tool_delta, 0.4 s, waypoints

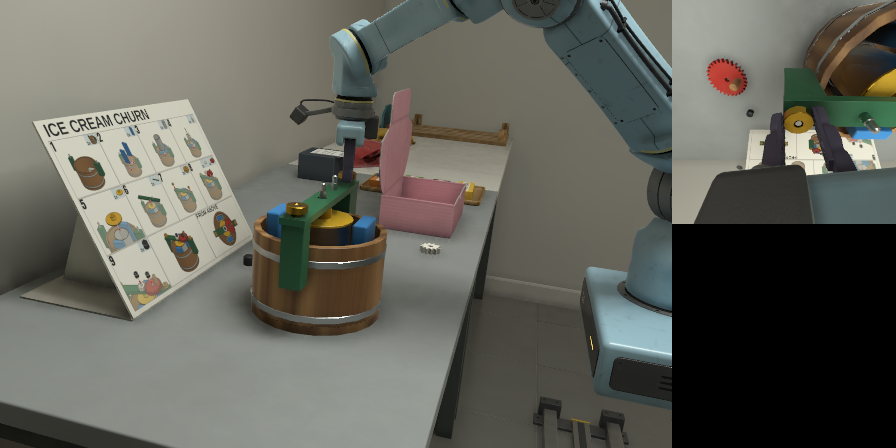R 36 218 1062, -1 100 0, -6 0 -100, 28. Base. Camera 407, 2 28 96, 100 -7 0

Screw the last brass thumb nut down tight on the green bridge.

R500501501500500500522 B500500500
